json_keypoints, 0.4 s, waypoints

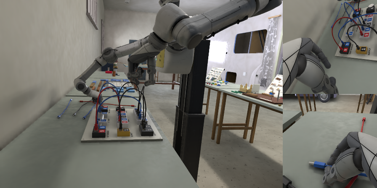R 536 -391 5, -7 -56 -82, -99 12 0, 0, tips 18 42 123, 19 61 125, 7 47 80, -11 43 71. L 315 535 303, 0 0 -100, -70 71 0, 12, tips 16 -31 122, 18 -71 123, 6 -47 80, -11 -44 71. Base. Camera 418 1174 400, -16 -97 -20, -99 15 5
{"right": {"points": [544.2, -323.0, 103.6, 545.8, -391.9, 4.8, 526.0, -389.4, 4.9], "thumb": [18.1, 42.0, 123.2], "index": [18.8, 61.0, 125.0], "middle": [7.0, 46.6, 80.3], "ring": [-10.6, 43.5, 71.4]}, "left": {"points": [314.8, 535.2, 422.7, 303.5, 546.8, 302.7, 326.0, 524.1, 302.7], "thumb": [16.4, -30.6, 121.7], "index": [18.1, -70.9, 123.4], "middle": [6.3, -46.7, 79.6], "ring": [-10.8, -43.6, 71.2]}, "base": [0.0, 0.0, 0.000]}

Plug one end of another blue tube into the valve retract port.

{"right": {"points": [544.5, -323.3, 102.6, 546.1, -392.2, 3.9, 526.3, -389.8, 3.9], "thumb": [21.7, 66.5, 111.5], "index": [24.3, 37.3, 110.8], "middle": [7.0, 46.7, 76.8], "ring": [-10.6, 43.5, 68.4]}, "left": {"points": [315.1, 534.8, 422.7, 303.7, 546.6, 302.8, 326.4, 523.7, 302.7], "thumb": [16.9, -30.7, 121.8], "index": [17.9, -70.9, 123.3], "middle": [6.7, -46.5, 79.7], "ring": [-10.8, -43.4, 70.8]}, "base": [0.0, -0.1, 0.000]}
